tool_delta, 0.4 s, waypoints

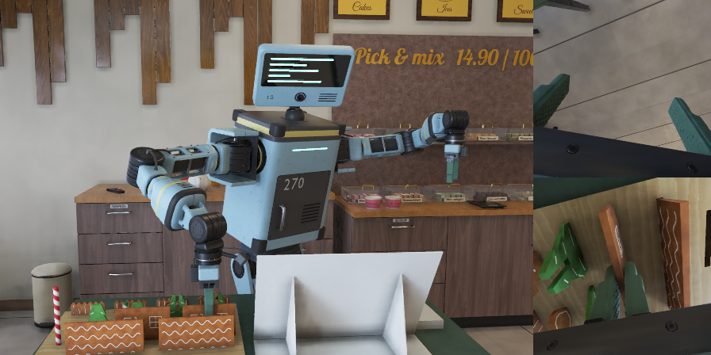R -142 474 1188, 0 100 0, 13 0 -99, 7. L 668 216 1782, -1 100 0, 48 0 88, 110. Base. Camera 1367, 0 12 99, 100 0 0

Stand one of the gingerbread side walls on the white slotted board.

R500500491500500500499 B500500500
